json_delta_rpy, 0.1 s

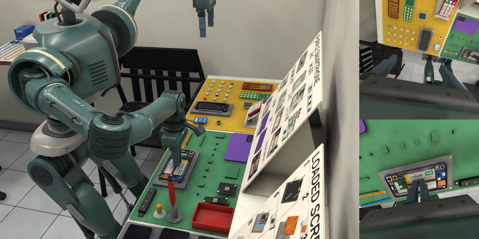R 364 -88 37, -1 0 -100, 0 -100 0, 7. L 365 338 320, 0 0 -100, 0 -100 0, 110. Base. Camera 698 -992 759, -28 81 -51, 95 29 -7

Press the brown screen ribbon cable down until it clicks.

{"right": {"grip": 0.08}}
